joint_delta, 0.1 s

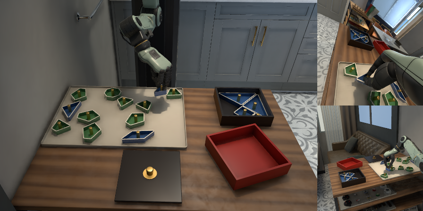R joints 3 -10 119 36 -89 -58, 432 111 87, 3 5 -100, 49 87 6, 0, tips 19 41 149, 22 68 150, 8 53 79, -13 50 71. Torso joints 726. Camera 1348 238 707, -78 -12 -62, -15 99 0

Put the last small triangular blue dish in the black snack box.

R415524486492512535499t501509497i501491497m500500498r500500498
